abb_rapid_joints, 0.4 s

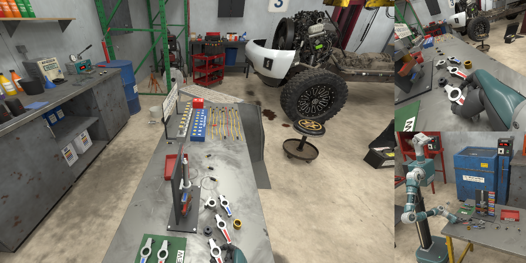R joints 10 47 -69 116 -37 -60 152, 418 -77 813, 51 57 -65, 75 -66 1, 24, tips 15 18 124, 15 70 125, 6 45 63, -10 43 56, -22 41 51. Torso joints 766. Base. Camera 141 -4 1508, 84 0 -54, 0 -100 0
MoveAbsJ [9.6,47.0,-68.8,116.2,-37.3,-60.5,152.4], vmax, fine, tool0;
g_MoveTo 24.5;
Set_thumb [15.4,18.0,124.4];
Set_index [14.8,70.0,125.3];
Set_middle [6.3,45.0,62.6];
Set_ring [-10.0,43.1,55.9];
Set_little [-21.9,41.4,51.4];
Set_torso [766.4];
Set_base [0.0,0.0,0.0];

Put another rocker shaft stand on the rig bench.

MoveAbsJ [9.7,47.0,-68.7,116.3,-37.0,-60.6,152.1], vmax, fine, tool0;
g_MoveTo 26.5;
Set_thumb [15.3,18.2,123.9];
Set_index [14.8,74.6,125.3];
Set_middle [6.3,44.1,73.2];
Set_ring [-9.9,40.9,65.5];
Set_little [-21.1,39.4,59.0];
Set_base [0.1,0.0,0.0];
